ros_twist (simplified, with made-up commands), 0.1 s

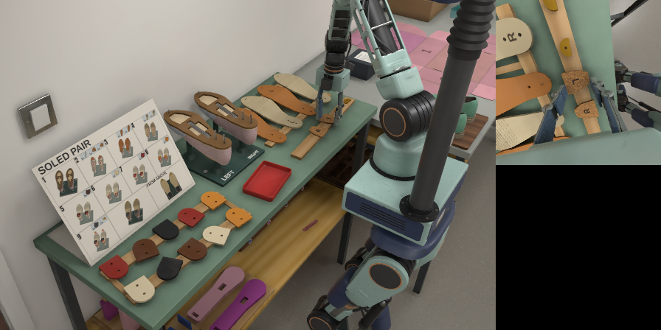R 384 -284 35, 0 0 -100, -100 -3 0, 55. Base. Camera -279 1070 1006, 47 -63 -62, -80 -60 0

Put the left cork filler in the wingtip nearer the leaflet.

twist: {linear: {x: 0.008, y: 0.006, z: 0.060}, angular: {x: 0.00, y: 0.00, z: 0.00}}
gripper: {position: 0.049}
cmd_vel: {linear: {x: 0.000, y: 0.000}, angular: {z: 0.00}}
